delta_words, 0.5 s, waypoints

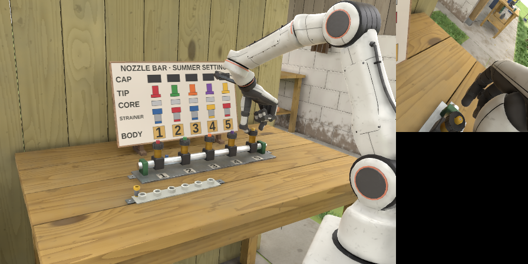R 233 356 1263, 2 100 2, 76 -3 65, 39, tips 21 26 166, 22 110 171, 9 62 105, -14 57 93, -30 56 84. Base. Camera 467, 1 29 96, 100 -5 0

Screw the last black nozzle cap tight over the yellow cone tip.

R right 17 up 62 near 51 tipaway 0 open 8t501494510i500502506m500500501r500500501l500500500 B500500500
